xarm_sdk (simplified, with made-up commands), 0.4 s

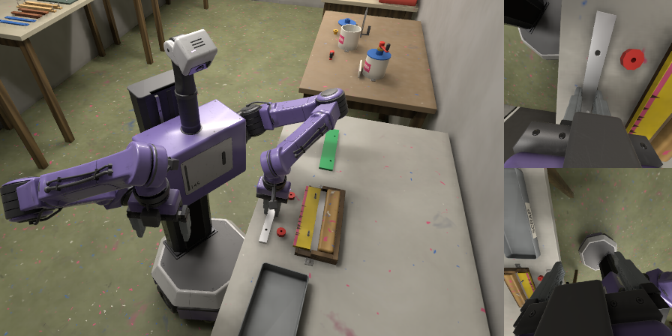R 360 -280 227, 0 0 -100, -72 -69 0, 94. L 360 73 13, 0 0 -100, 83 55 0, 23. Base. Camera 822 -431 871, -53 48 -70, 66 75 1
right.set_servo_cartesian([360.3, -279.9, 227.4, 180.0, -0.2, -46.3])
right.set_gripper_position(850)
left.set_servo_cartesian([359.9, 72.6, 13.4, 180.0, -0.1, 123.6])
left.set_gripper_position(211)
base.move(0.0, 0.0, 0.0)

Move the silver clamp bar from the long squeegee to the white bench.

right.set_servo_cartesian([360.6, -279.9, 227.3, 180.0, -0.2, -46.3])
right.set_gripper_position(534)
left.set_servo_cartesian([360.0, 72.5, 13.3, 180.0, -0.1, 123.6])
left.set_gripper_position(614)
